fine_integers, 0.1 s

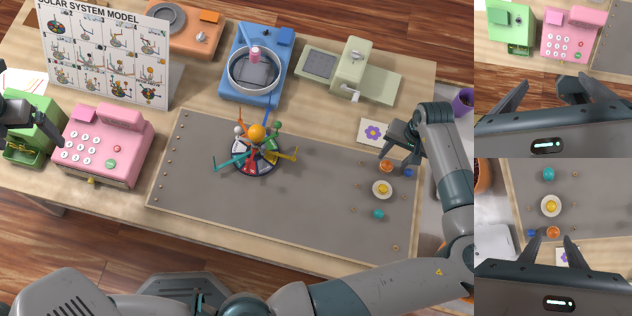R 497 -688 93, 0 0 -100, 50 87 0, 55. L 493 246 305, 0 0 -100, 0 -100 0, 128. Base. Camera 83 -232 1177, 37 -1 -93, -4 -100 -1
49661,-68784,9278,8142,30314,51,5461,49265,24623,30473,-31389,8,17,12800,0,0,0

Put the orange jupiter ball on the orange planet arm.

49757,-68776,8523,7349,30529,64,5461,49261,24617,30476,-31404,7,14,12800,-9,2,-2
